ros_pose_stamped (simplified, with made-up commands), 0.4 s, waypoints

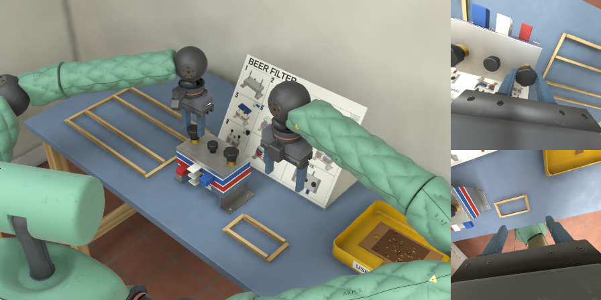R 526 -326 253, 0 0 -100, -43 -90 0, 80. L 732 -22 175, 0 0 -100, 36 93 0, 40. Camera -460 -528 1145, 73 26 -63, 32 -95 -1
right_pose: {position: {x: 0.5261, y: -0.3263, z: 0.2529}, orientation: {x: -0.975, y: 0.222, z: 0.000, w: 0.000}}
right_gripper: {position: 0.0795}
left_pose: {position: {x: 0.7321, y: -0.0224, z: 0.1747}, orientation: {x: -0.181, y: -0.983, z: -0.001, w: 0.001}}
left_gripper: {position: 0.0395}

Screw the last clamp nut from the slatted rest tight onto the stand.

right_pose: {position: {x: 0.5266, y: -0.3259, z: 0.2528}, orientation: {x: -0.975, y: 0.222, z: 0.000, w: 0.000}}
left_pose: {position: {x: 0.7321, y: -0.0228, z: 0.1752}, orientation: {x: -0.411, y: -0.912, z: -0.001, w: 0.001}}
left_gripper: {position: 0.0285}
